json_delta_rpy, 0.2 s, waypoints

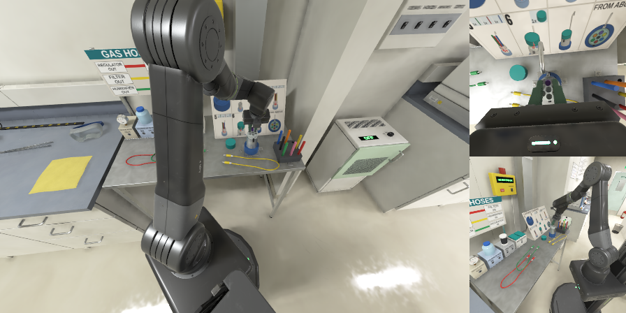R 260 -521 154, 28 -21 -94, -60 -80 0, 18. Base. Camera -114 -54 664, 46 -43 -78, -68 -73 0

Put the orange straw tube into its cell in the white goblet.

{"arm": {"position": {"x": -3.4, "y": -3.8, "z": 14.7}, "rotation": {"roll": 0.1, "pitch": 0.0, "yaw": 0.0}}, "base": {"forward": 0.1, "left": 0.0, "turn_left": 0.0}}
